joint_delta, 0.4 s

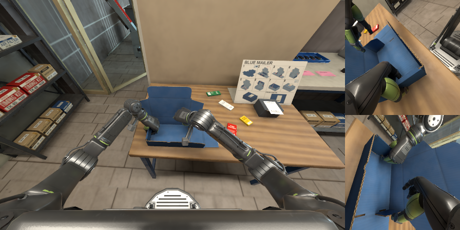R joints 32 25 -48 116 20 -76 -6, 478 -59 108, 37 -22 -90, 57 82 3, 50, tips 16 2 124, 15 90 125, 6 44 74, -10 41 63, -22 40 57. L joints 36 24 -38 86 61 -89 -58, 461 128 20, 1 22 -98, 6 97 22, 0, tips 16 -33 123, 18 -50 120, 6 -45 63, -10 -45 58, -22 -42 50. Torso joints 458. Base. Head 0 50. Camera 100 0 623, 64 0 -77, 0 -100 0

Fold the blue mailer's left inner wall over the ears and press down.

R442435457571409507566499t499501500i500501500m500500500r500500502l501500502 L498500501500501502499499t505466484i503518490m500501499r500500500l500500500 B500500500
